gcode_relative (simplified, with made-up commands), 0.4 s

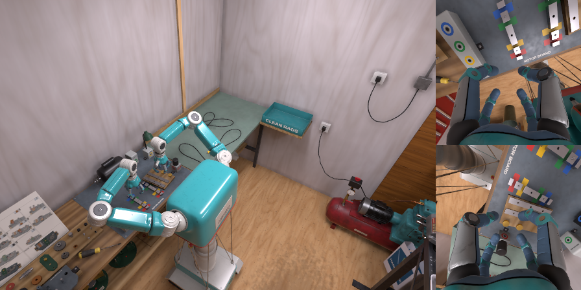R 361 -46 1055, 0 0 -100, 93 -38 0, 48, tips 0 -30 123, 31 0 123, 0 30 123, -31 0 123. L 377 176 1052, 0 1 -100, 35 -94 -1, 48, tips 0 31 123, 31 0 123, 0 -31 123, -31 0 123. Base. Camera -469 750 2226, 36 -67 -65, -86 -51 4

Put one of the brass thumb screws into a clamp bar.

T1 G91 G1 X27.4 Y-26.3 Z-28.1 A-0.1 B0.0 C-10.4 S47.7
T2 G91 G1 X0.0 Y0.0 Z0.0 A0.0 B0.0 C0.0 S48.2
